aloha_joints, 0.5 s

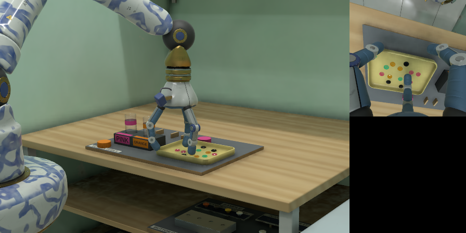R joints -34 45 -55 104 39 58 -120, 500 -55 48, -8 -3 -100, 14 99 -4, 84, tips 0 -56 146, 41 24 146, -41 24 147. Torso joints 452. Base. Camera -382 -1025 406, 65 72 -22, 74 -67 -3
[-0.588, 0.780, -0.960, 1.807, 0.686, 1.020, -2.087, 0.59, 0.000, -0.056, 0.146, 0.041, 0.024, 0.146, -0.041, 0.024, 0.147, 0.452, 0.000, 0.000, 0.000]

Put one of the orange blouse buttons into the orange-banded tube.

[-0.510, 0.807, -0.929, 1.745, 0.732, 1.017, -2.081, 0.30, 0.000, -0.036, 0.137, 0.021, 0.012, 0.132, -0.021, 0.012, 0.133, 0.452, 0.000, 0.000, 0.000]
